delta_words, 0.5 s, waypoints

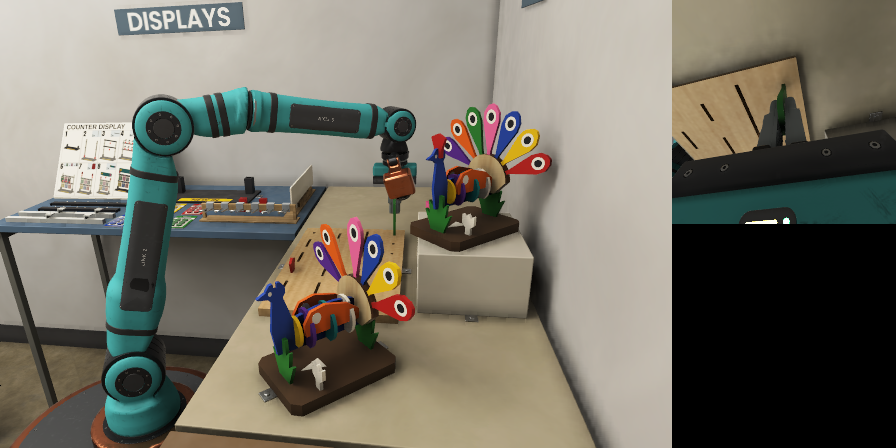R 142 406 1200, 0 100 0, 99 0 -17, 6. Camera 1351, -1 35 94, 100 4 0

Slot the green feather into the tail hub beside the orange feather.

R left 2 up 46 near 4 tipnear 1 ccw 1 close 6
